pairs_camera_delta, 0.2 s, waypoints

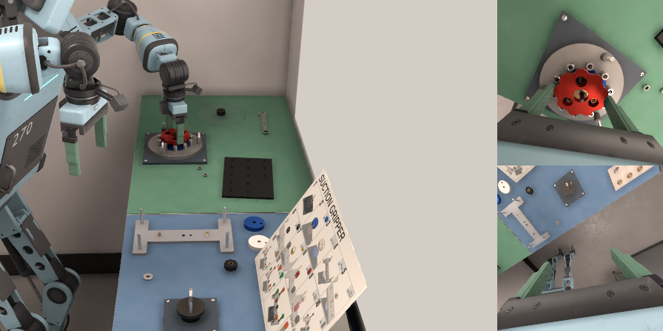R -317 -22 1333, -4 87 50, -23 48 -85, 110. L -236 -103 2153, -4 87 49, 40 47 -79, 93. Base. Camera 1047, 4 -87 -50

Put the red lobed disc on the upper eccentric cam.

R: position x=+0 y=+1 z=+0 | L: position x=+0 y=+0 z=+0 rotation rx=+0.1 ry=+0.0 rz=+0.0 grip=-10 | base forward=+0 left=+0 turn_left=+0.0
